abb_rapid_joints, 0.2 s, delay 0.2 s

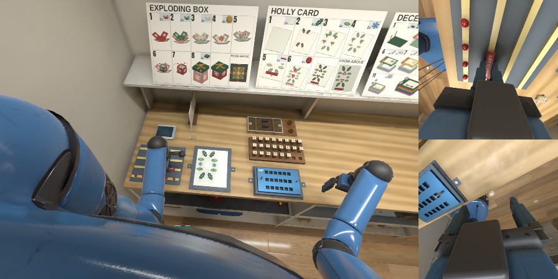R joints 19 18 79 0 -97 -19, 521 -367 117, 0 0 -100, 0 -100 0, 94. L joints 27 -2 88 0 -85 80, 379 370 21, 1 0 -100, 95 31 1, 15. Torso joints 814. Base. Head 23 58. Camera 94 27 919, 49 21 -85, 39 -92 0
T_ROB_R: MoveAbsJ [19.0,17.9,79.1,0.0,-97.1,-19.0], vmax, fine, tool0;
T_ROB_R: g_MoveTo 94.0;
T_ROB_L: MoveAbsJ [27.4,-2.3,87.6,0.2,-85.0,80.5], vmax, fine, tool0;
T_ROB_L: g_MoveTo 14.7;
Set_torso [813.6];
Set_base [0.0,0.0,0.0];
Set_head [22.8,57.9];

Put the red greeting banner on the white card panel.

T_ROB_L: MoveAbsJ [24.6,-4.1,93.1,0.1,-88.7,83.3], vmax, fine, tool0;
T_ROB_L: g_MoveTo 0.0;
Set_base [-0.1,0.0,0.0];
